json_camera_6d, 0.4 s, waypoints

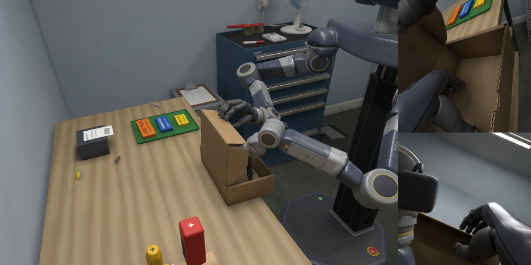R 92 -33 926, -76 51 -41, -22 -79 -57, 26, tips 15 27 124, 21 68 125, 4 68 124, -12 69 120, -27 70 109. L 128 143 990, 5 84 53, 86 23 -45, 88, tips 15 5 124, 21 -98 126, 4 -97 126, -12 -99 122, -27 -98 106. Base. Camera 1480, -6 -84 -54
{"right": {"position": [0.092, -0.033, 0.926], "rotation": [0.611, 0.346, -0.712, -0.221, -0.789, -0.573], "gripper": 0.026, "thumb": [0.015, 0.027, 0.124], "index": [0.021, 0.068, 0.125], "middle": [0.004, 0.068, 0.124], "ring": [-0.012, 0.069, 0.120], "little": [-0.027, 0.070, 0.109]}, "left": {"position": [0.128, 0.143, 0.990], "rotation": [0.501, -0.484, 0.718, 0.864, 0.233, -0.446], "gripper": 0.088, "thumb": [0.015, 0.005, 0.124], "index": [0.021, -0.098, 0.126], "middle": [0.004, -0.097, 0.126], "ring": [-0.012, -0.099, 0.122], "little": [-0.027, -0.098, 0.106]}, "base": [0.000, 0.000, 0.000]}

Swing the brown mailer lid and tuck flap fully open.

{"right": {"position": [0.133, -0.082, 0.912], "rotation": [0.595, 0.303, -0.745, -0.370, -0.720, -0.588], "gripper": 0.037, "thumb": [0.015, 0.022, 0.124], "index": [0.021, 0.072, 0.125], "middle": [0.004, 0.073, 0.125], "ring": [-0.012, 0.073, 0.121], "little": [-0.027, 0.075, 0.109]}, "left": {"position": [0.131, 0.151, 0.994], "rotation": [0.497, -0.493, 0.714, 0.863, 0.198, -0.465], "gripper": 0.087, "thumb": [0.015, 0.005, 0.124], "index": [0.021, -0.098, 0.126], "middle": [0.004, -0.095, 0.127], "ring": [-0.013, -0.099, 0.122], "little": [-0.028, -0.100, 0.105]}, "base": [0.000, 0.000, 0.000]}
